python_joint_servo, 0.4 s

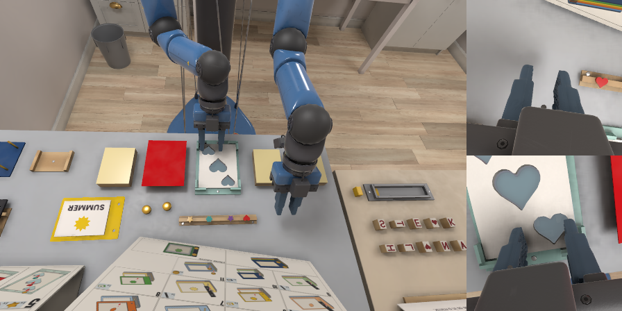R joints -29 12 102 -11 -95 26, 526 -16 889, 37 -1 -93, -1 -100 0, 42. L joints -6 34 74 -3 -81 6, 725 163 933, 46 0 -89, 0 -100 0, 25. Torso joints 682. Base. Camera 869 -24 1459, -47 11 -87, 4 99 10
right.servo_j([-0.505, 0.207, 1.786, -0.187, -1.656, 0.461])
right.gripper.move(0.042)
left.servo_j([-0.097, 0.596, 1.293, -0.046, -1.419, 0.096])
left.gripper.move(0.025)
torso.move(0.682)
base.move(0.000, 0.000, 0.000)

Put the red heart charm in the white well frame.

right.servo_j([-0.433, 0.219, 1.887, -0.167, -1.754, 0.378])
left.servo_j([-0.211, 0.670, 1.124, -0.100, -1.332, 0.214])
